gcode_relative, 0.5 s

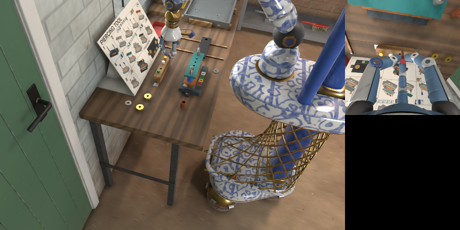R 521 -15 910, 1 1 -100, 38 92 1, 10, tips 0 -11 146, 12 7 146, -11 7 146. Base. Camera 231 1048 1745, 15 -64 -75, -96 -29 5

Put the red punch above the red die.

G91 G1 X-93.9 Y10.7 Z40.7 A-0.1 B-0.1 C14.4 S0.0
